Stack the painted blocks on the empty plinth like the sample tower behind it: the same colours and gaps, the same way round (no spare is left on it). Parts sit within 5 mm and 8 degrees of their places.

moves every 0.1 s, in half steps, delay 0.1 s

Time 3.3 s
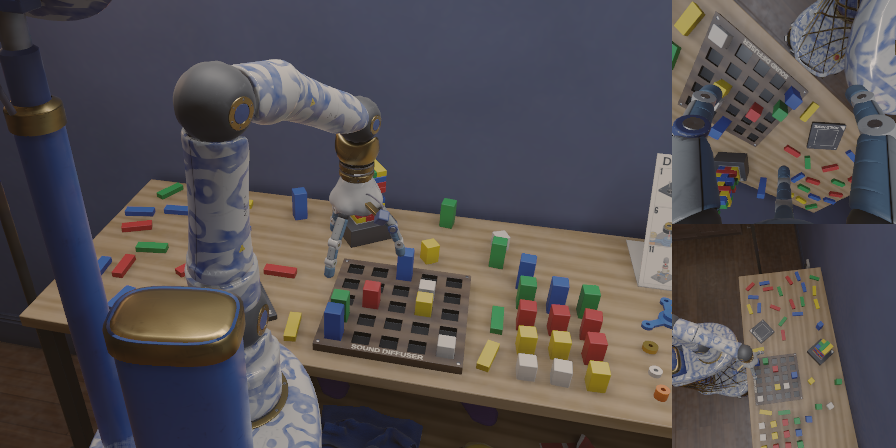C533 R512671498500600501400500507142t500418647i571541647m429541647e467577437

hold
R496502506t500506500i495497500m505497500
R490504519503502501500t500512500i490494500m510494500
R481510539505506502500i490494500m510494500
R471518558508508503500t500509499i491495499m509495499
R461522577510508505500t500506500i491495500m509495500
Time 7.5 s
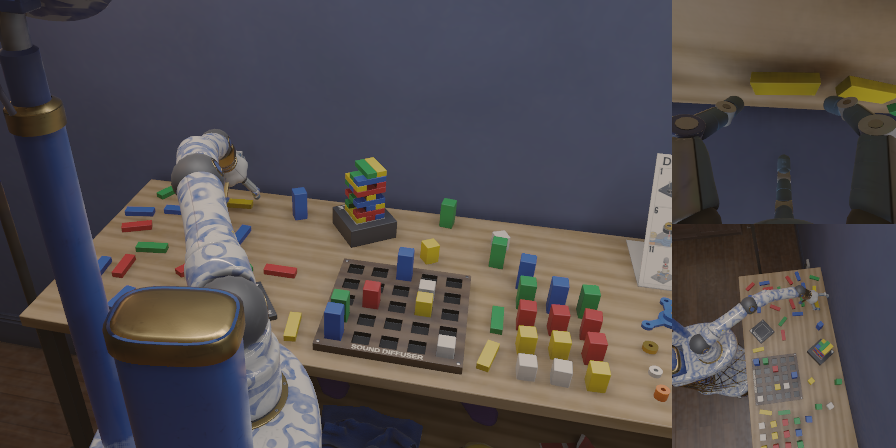C533 R439718639508577563419468549100t500442646i550529647m450529647e440650520

R498524501i496498500m504498500
R500516500i496498500m504498500
R500506500i496498500m504498500
R500502500t500503500
Rt500504500i496498500m504498500
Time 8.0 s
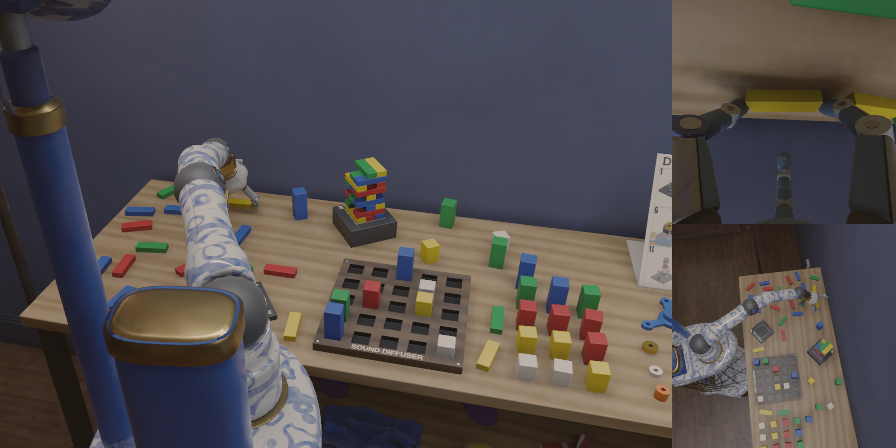C533 R439723639509577563419468550087t500448646i544526647m456526647e440654521

Rt500505500i494496499m505497499
R500498500
R500488500t500506500i494494499m505497499
R500478496i496495500m502499500
R504476477502506499500t500504500i498496500m500500501
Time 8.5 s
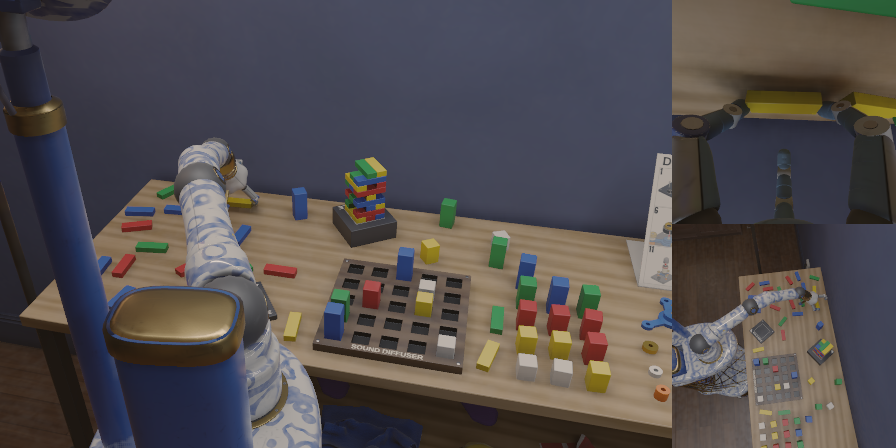C533 R439723639509577563419468550080t500449646i542526646m461523646e440653521

R509476456500514500500m498501501
R514478429500520500500t500503500i498496500
R521480409500526500500t500502500i499496500m498501500
R522482400500530500500i499497500
R524484399499530498500m498501500
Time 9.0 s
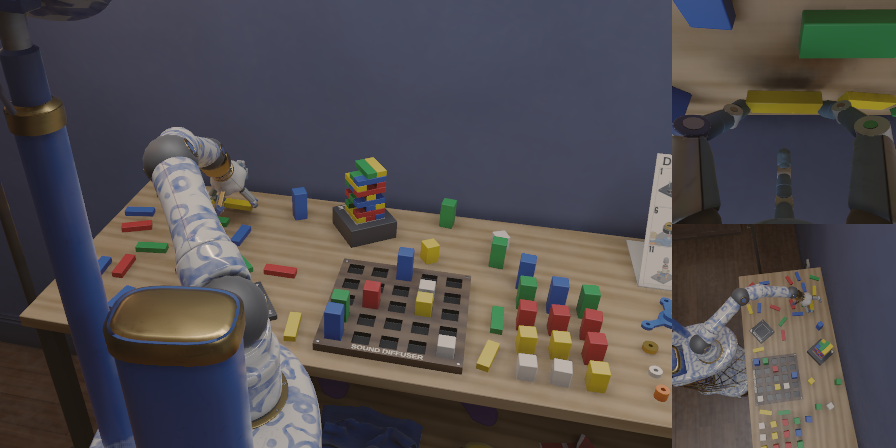C533 R442717624517576562427467560081t500450647i543526647m461523647e429634512

R523486397497530499500e432462434
R523488397497530499500
R523490397499532498500
R523490397499532498500
R522490400497530499500i497497500m501499500
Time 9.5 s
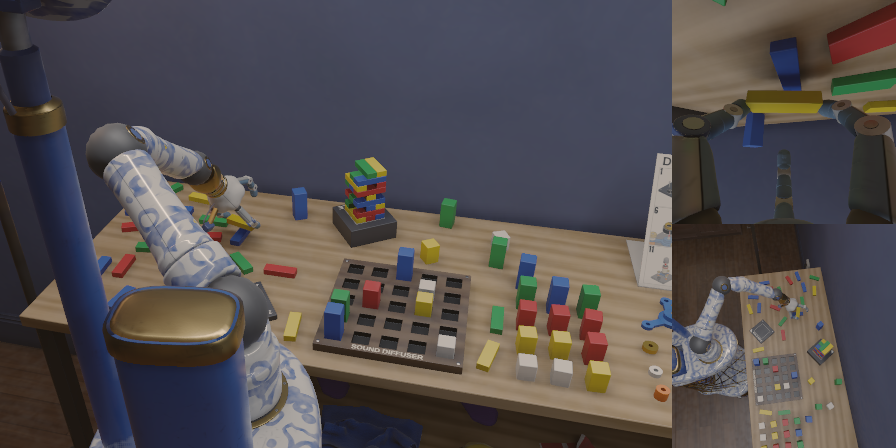C533 R449714596533577555446467577083t500450647i543526647m459524647e412622494

R523492397497532499500
R522494400499532498500t500503500
R521494398499530498500
R524494399500530500500
R524496399500532500500t500502500i498497500m499501500e463510437
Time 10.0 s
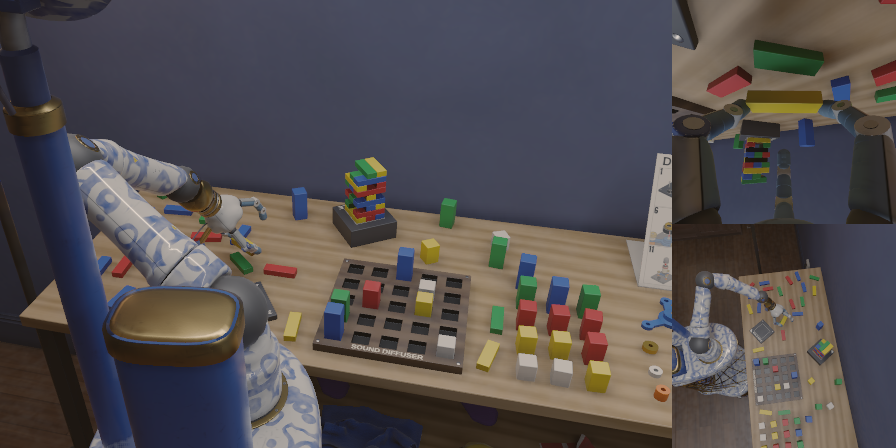C533 R455712568546577544469468589082t500450647i543526647m460523647e401619477

R522498400499532498500
R522500400499530498500
R522502406497528499500
R518506418497526499500i497497500m501500500
R512508442499518498500t500503500i496496500m502499500
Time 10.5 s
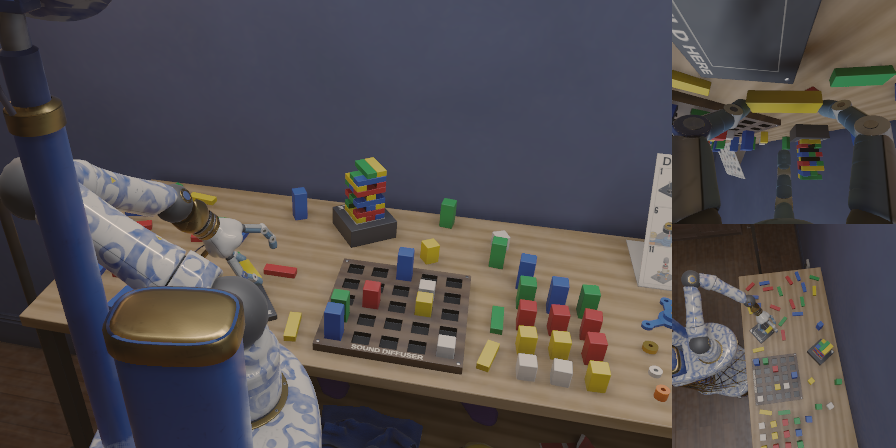C533 R461712540556577530494468594083t500450647i543526647m459524647e394620461

R507508467499510498500i495496500
R505506485i496496500
Ri497497500
R499500498500502500500i498497500m499500500
Ri499497500
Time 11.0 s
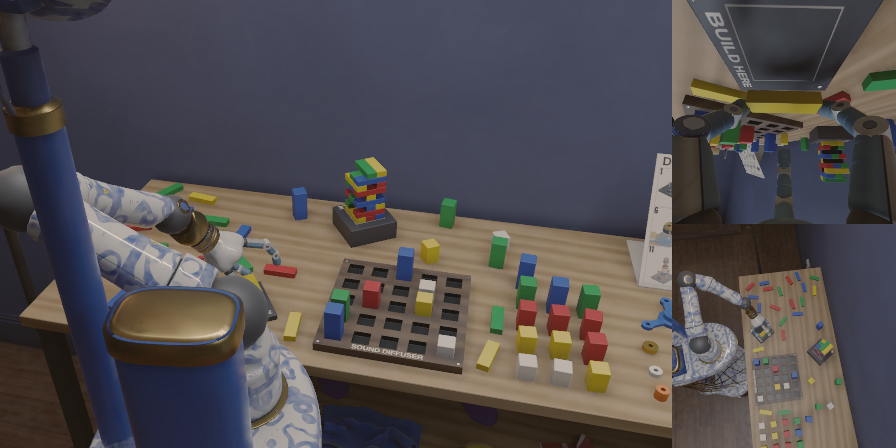C533 R463713531559577525502468595081t500449647i542526647m461523647e392622456

Rm498501500
R501500502t500502500
Ri498498500
Ri498497500
R500500500t500504499i495496499m502499499
R500508500500498500500t500505499i494495499m503498499
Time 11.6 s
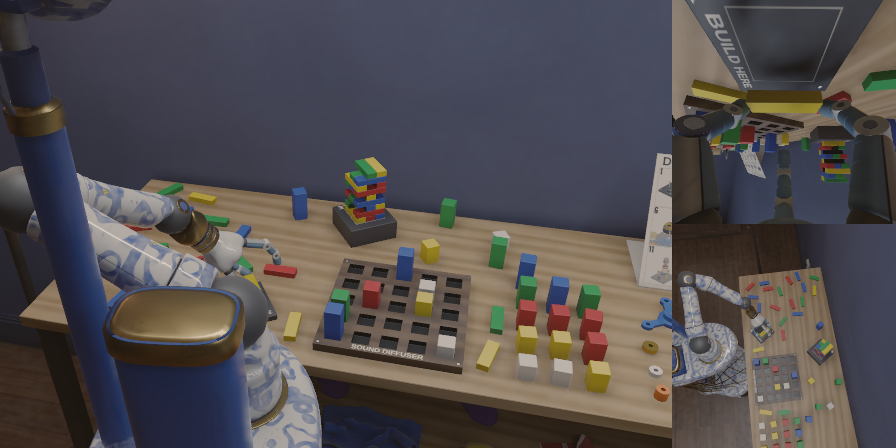C533 R463714531560577524503468595083t500449647i543526647m459524647e391622456

R497516499
R499524498500498500500t500504500i497496500m501500500
R500526500t500502500i498497500
R500522500t500501500i499499500
R499516498t500499500i501500500m499500500
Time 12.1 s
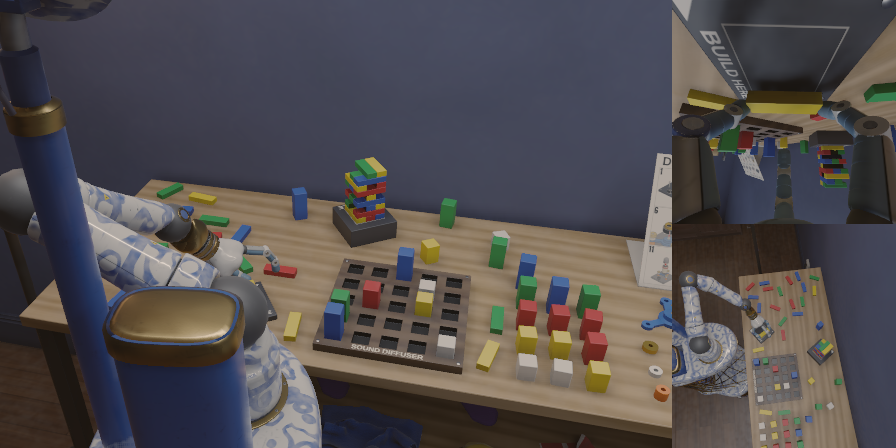C533 R463718531559576525501468595080t500450647i542526647m461522646e391624458

R500508500t500499500m498501500
Rt500498500i502501500m497501500
Rt500497500i502501500m497502500
Rt500494500i505503500m493504500
Rt500494500i506502500m491505500
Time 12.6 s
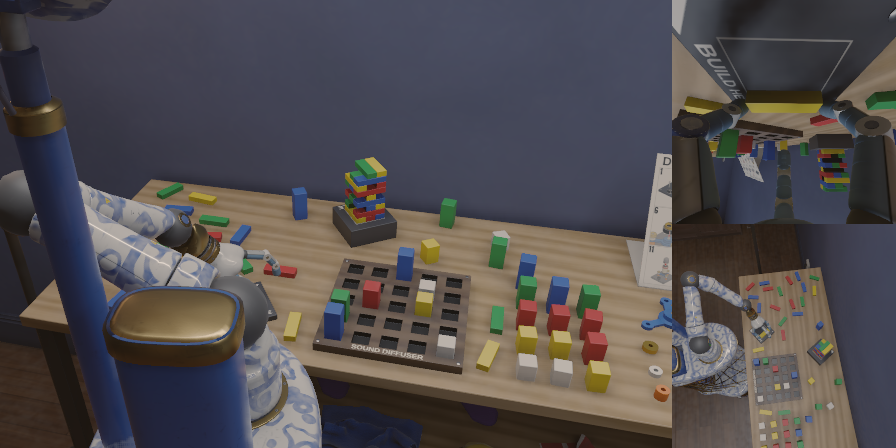C533 R463721531559576525501468595084t500448647i544527647m460523646e390625459

Rt500496500
hold
R500498500
R500488500
R496474500499500503500
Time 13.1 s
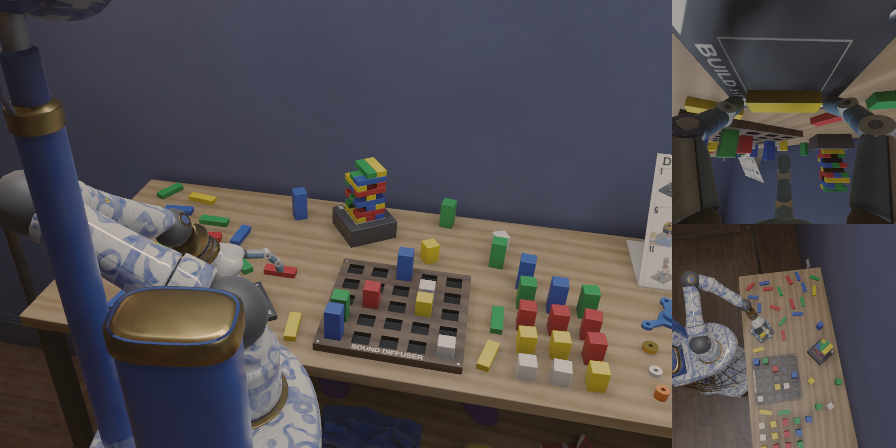C533 R463720531559577525501468595099t500442647i549529647m451528646e390625459

R475466501498498505500m499501501
R448464503495498510500e505476468
R419470507493498515500
R403480509490498519500
R397490509491498521500
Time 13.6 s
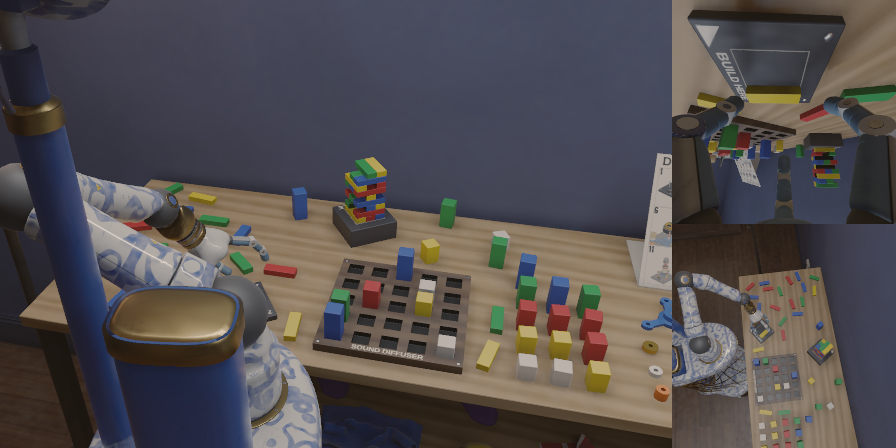C533 R452712532553582523502471596100t500442647i550529647m449529647e392618453

R395496510491498523500
R390500510490498523500e511488507
R390502510490496523500e507494512
R390504510490496523500e505498519
R393506511490498523500e505500526
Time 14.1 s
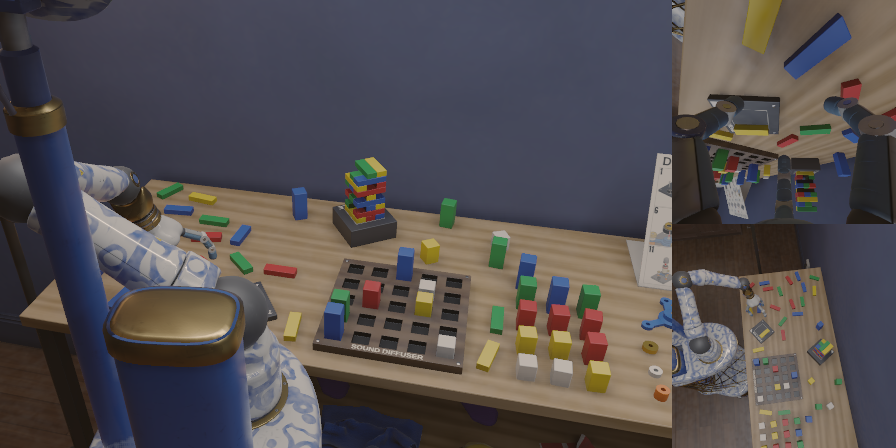C533 R422711534535592516505481598100t500442647i550529647m450529647e395615452

R391510511488498524500e505504530
R392512509488496524500e501508532
R394516508490496523500
R393518511490498523500
R399520511489498521500
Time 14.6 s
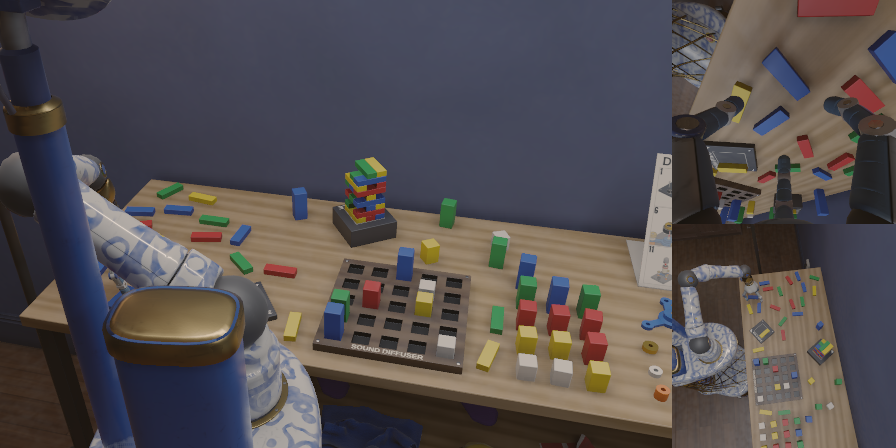C533 R395714536517598508505491599100t500442647i550529647m450529647e395617460

R409522509491498521500
R436522507493498515500e495526526
R463518503497500510500
R482512503
R496504501500500504500
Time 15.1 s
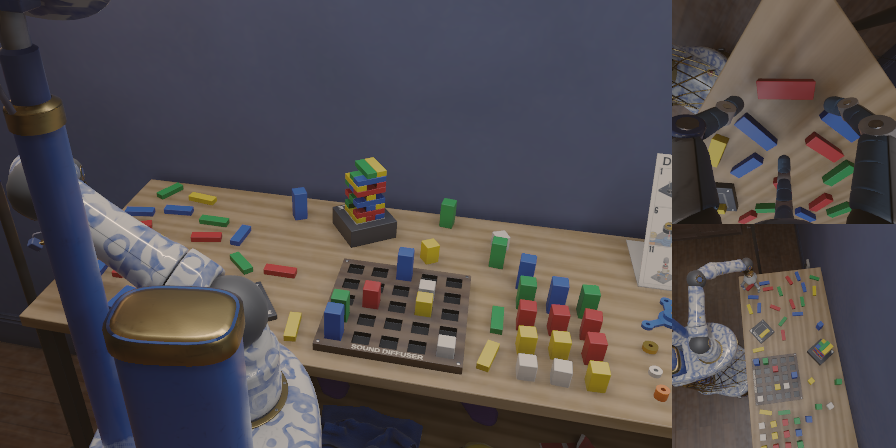C533 R371719538501600500504500600100t500442647i550529647m450529647e393624467

hold
hold
hold
R500508500
R499520498t500503500i498498500m502499500
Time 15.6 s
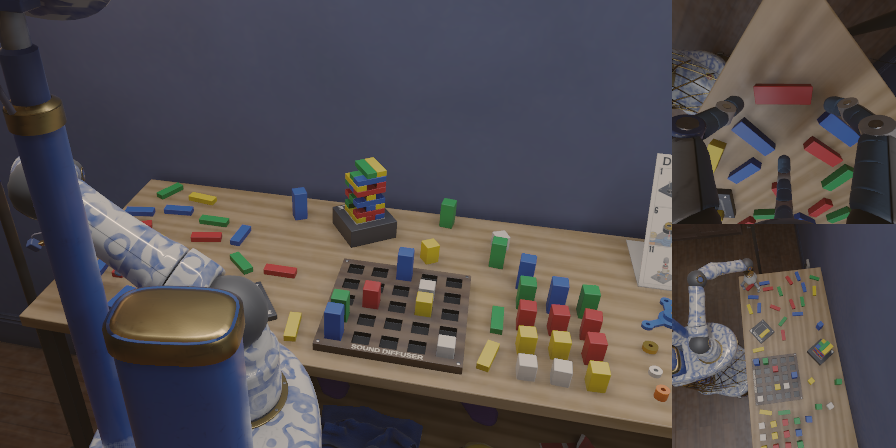C533 R370720538500600500504500600100t500442647i550529647m450529647e394624468

R499528498t500505500i496497500m503498500
R500532500t500505500
R500526500i496497500m504498500
R500516500i496498500m504498500
R500508500t500501500i497498500m504498500
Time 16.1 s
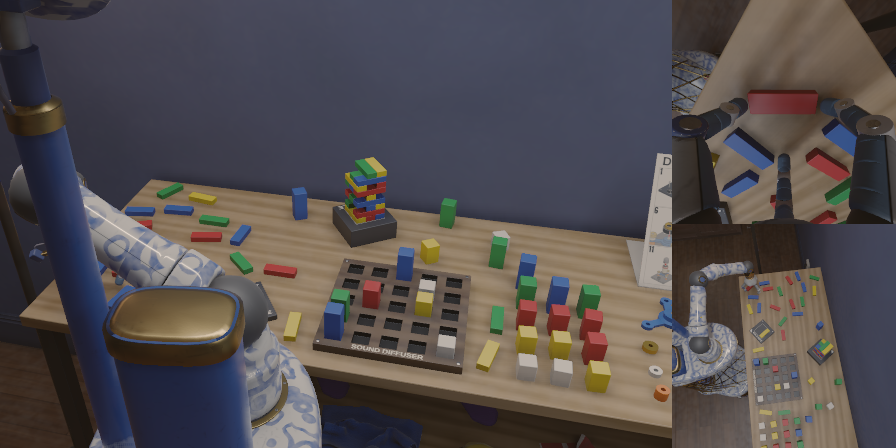C533 R370727538500600500504500600092t500447647i546527647m452528647e393627469

Rt500502500m504498500
Rt500503500
Rt500502500i496498500m503498500
R502496499t500503500i493496499m504497499
R502486499
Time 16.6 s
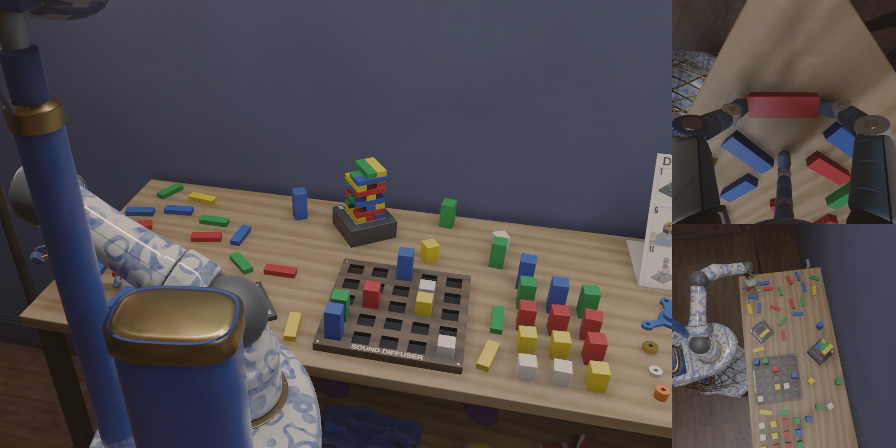C533 R370728538500600500504500600085t500448647i543526647m458525647e392627470

R504470500t500506499i493495499m505497499
R523452498i495494500
R547442495500502500500t500505500i497495500m502499500e519454482
R574446491499504498500t500503500i498494500m499500500e524448480
R593460490499504498500i498495500m498501501e531446486
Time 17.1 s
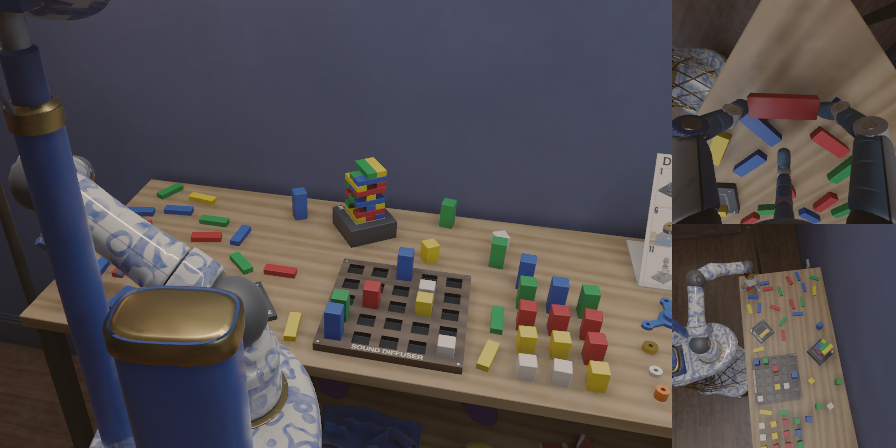C533 R377717537499600500505500600079t500449646i541526647m463522646e395620467

R603472491t500502500i499496500e534448494
R607482489499504498500m498502500e535454497
R609490489e536462504
R612494490499504498500i498497500m499501500e537466507
R610496490t500502500e537470514
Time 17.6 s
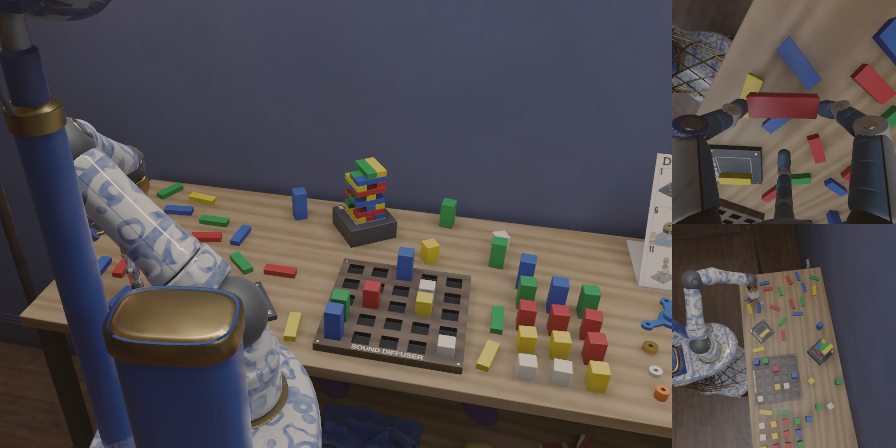C533 R405711535500600500508500600082t500448647i542525647m460523646e405606465

R608500491500504500500t500503500i498496500e535474519
R607504489t500504500i497495500m501499500e535478523
R609506489499504498500t500505500i495495500m503498500e538482526
R607510489499504498500i495495499e537488531
R605512490499504498500t500504500m502499500e537492535
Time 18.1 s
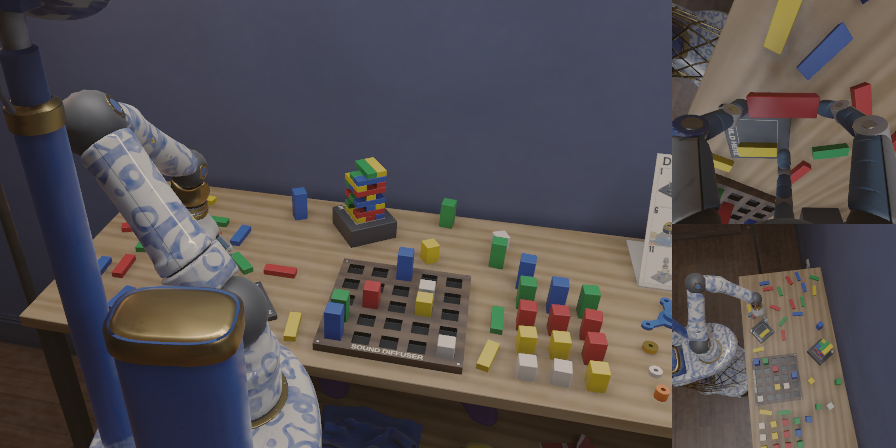C533 R435712532499600500511500599081t500449647i542525647m461523647e416599470

R599516490499504498500t500503500i497495499m499500500e536496540
R587518493i498496500e534500538
R562518496499502498500t500502500m498501500e523506532
R533516496i498497500m498501500e510508522
R514508497e504504509
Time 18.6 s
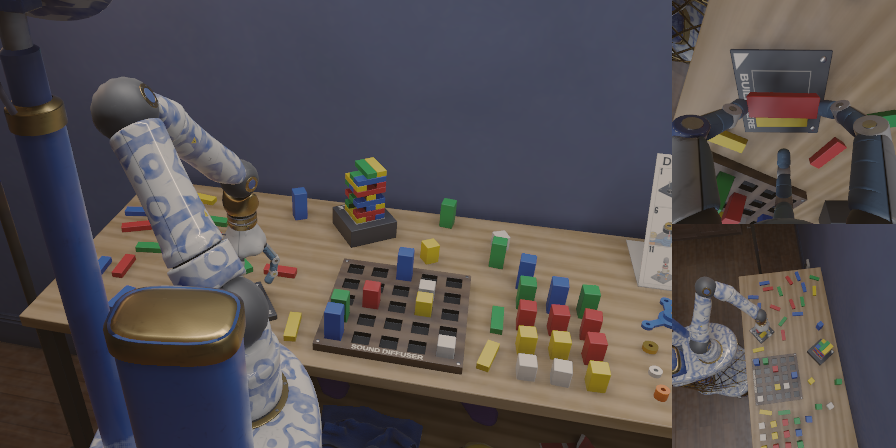C533 R458717530500600500514500599081t500448647i542525647m461523647e426597480

Re501502502
Rt500503500i497496500m501500500
Rt500504500i496495500m502499500
R501500502
hold
hold
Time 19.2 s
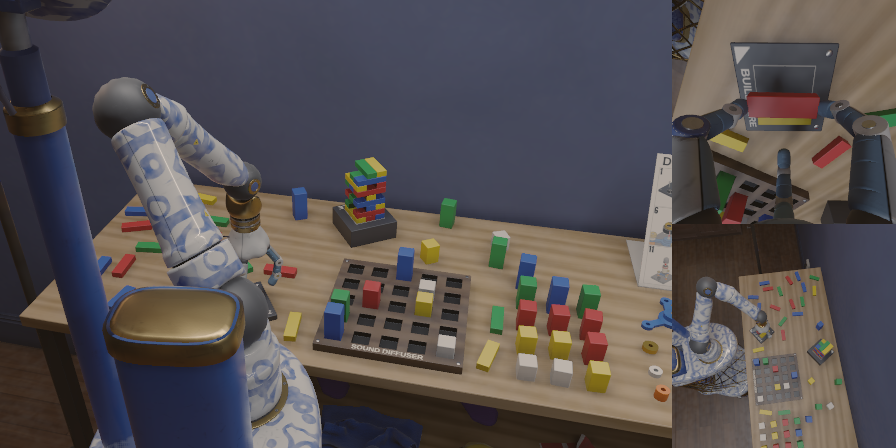C533 R459718530500600500514500599081t500448647i542525647m461522647e426598481

Rt500503500i497496500m499501500
R500500500t500502500i498497500m498501500
R498506501
R496516501500498500500
R499522503t500503500i497496499
R501524502m501499500
R503520501t500501500i499499500m501500500
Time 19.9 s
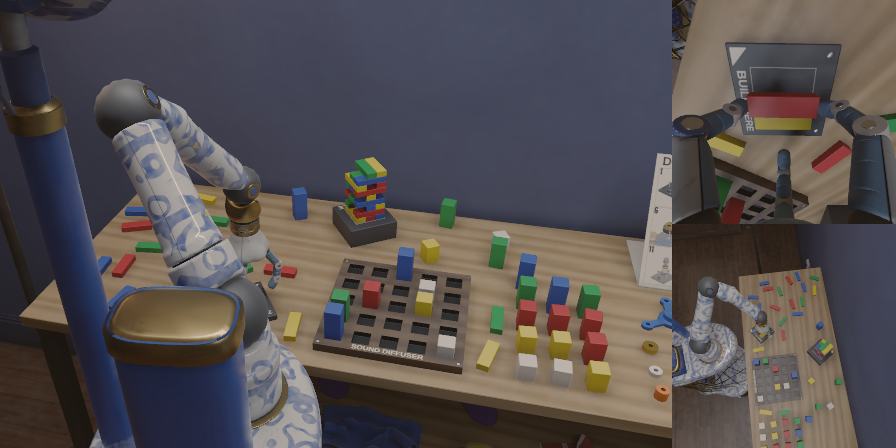C533 R458720530500600500513500599082t500448647i542525647m460523647e426600483

R502514499t500499500i501500500m499500500
R502508499t500498500i502501500m498501500
Rt500498500i502501500m497502500
Rt500497500i503501500m497502500
Rt500495500i506503500m493504500
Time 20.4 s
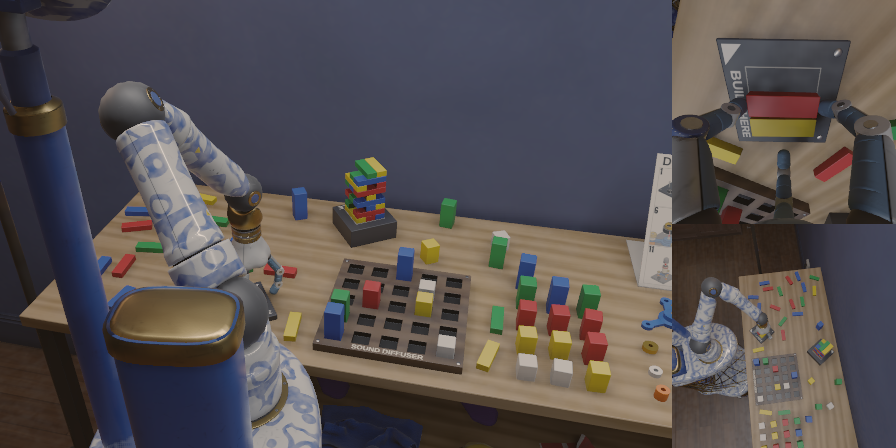C533 R459724530500600500513500599084t500447647i543526647m459523647e426601486

Ri506503500m492505500
Rt500498500
R500498500
R500488500
R499474503
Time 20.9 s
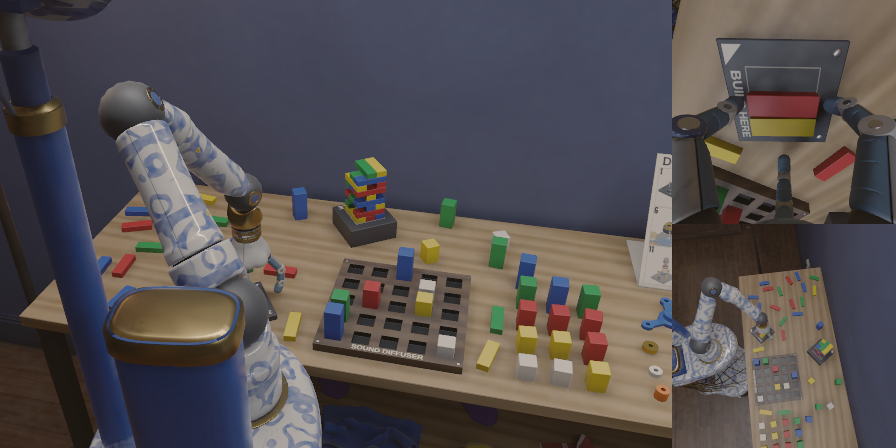C533 R459724530500600500513500599099t500442647i550529647m450529647e426601486

R498464522501506497500
R494458547502516495500e476510492
R489464573502524493500e462532508
R486474593503530490500
R484484604504532488500
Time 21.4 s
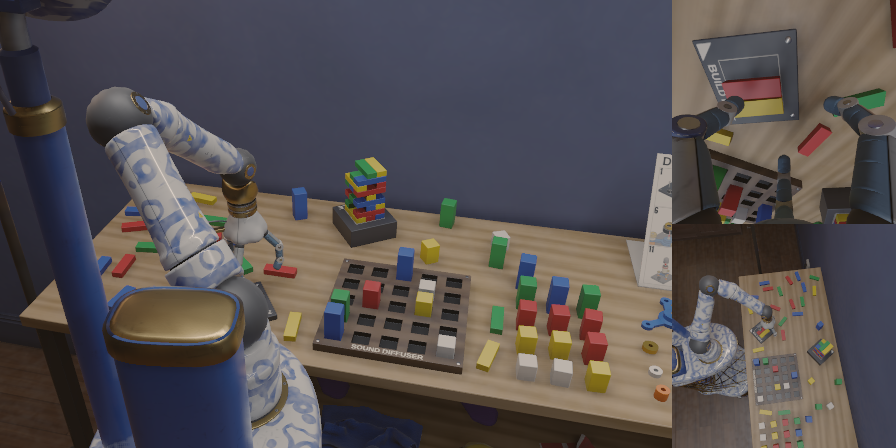C533 R457715540503600501523499597099t500442647i550529647m450529647e422603484

R485492608503534486500
R485498608503534486500
R485502606502534489500e493586560
R487506606502532489500e508592567
R487512607502532489500
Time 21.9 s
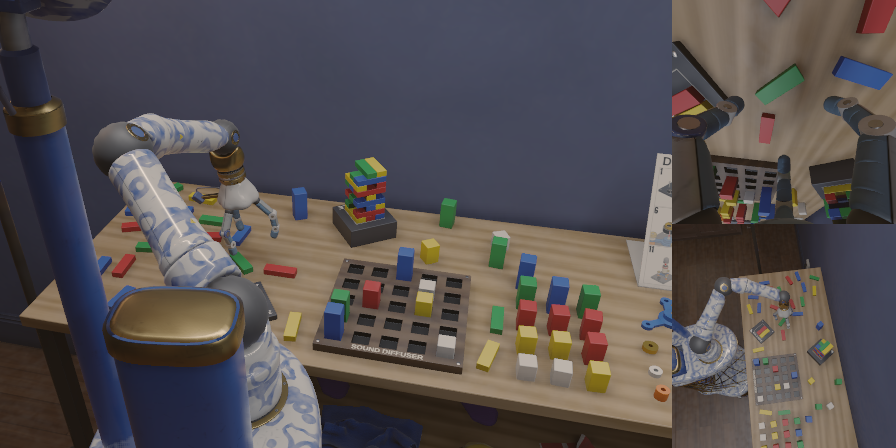C533 R453713571517599498555493583099t500442647i550529647m450529647e416623498

R487518601500530489500
R488520588501528491500
R491520561502520495500
R496520536501510497500
R500512517500504500500
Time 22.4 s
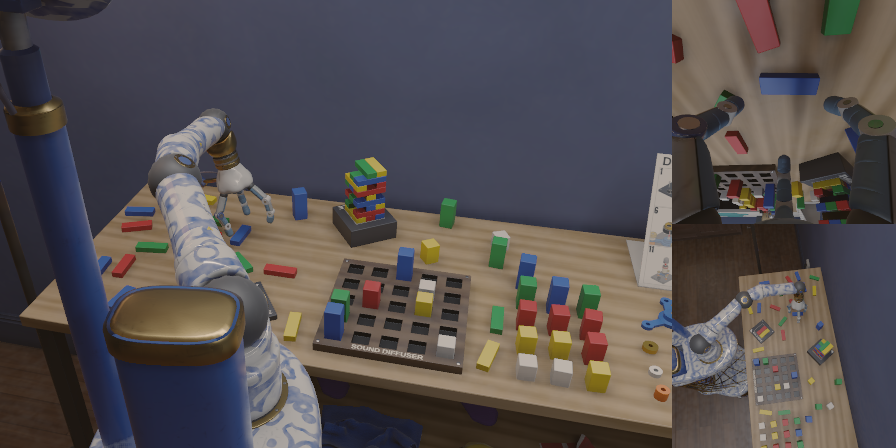C533 R450717592525597492572487568099t500442647i550529647m450529647e430647516

R500504506
hold
hold
hold
R500508500
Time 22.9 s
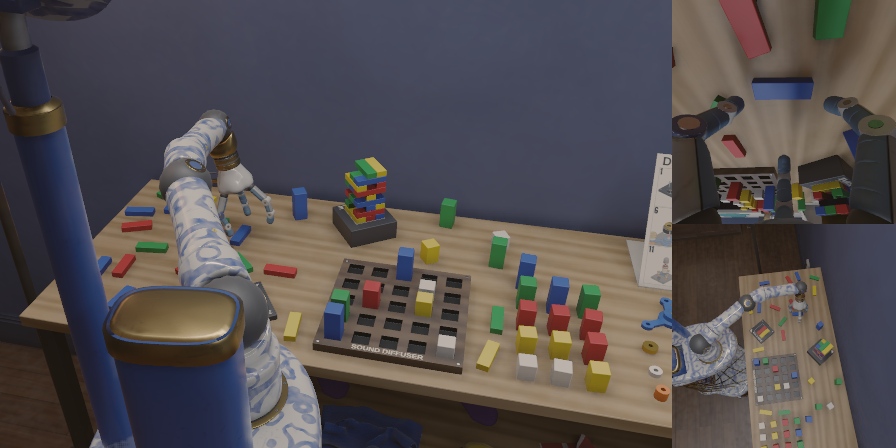C533 R450718594524597491573488567099t500442647i550529647m450529647e434651519

R500518500t500504500i498499500m502498500
R502528499t500506500i496498500m504497500
R502532499
R500526500i496497500m505498500
R500516500i496497500m504498500
